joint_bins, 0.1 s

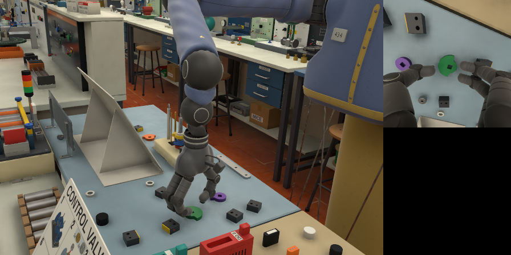R joints 94 8 -111 84 -71 6 151, 786 99 25, -1 -1 -100, 96 27 -1, 48, tips 0 -36 159, 15 34 160, -15 34 160. Torso joints 691. Base. Camera 1208 800 567, -47 -80 -37, -87 49 3

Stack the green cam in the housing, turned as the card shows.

128 127 126 128 130 128 128 80 128 128 128 128 128 128 128 128 128 128 128 128 128
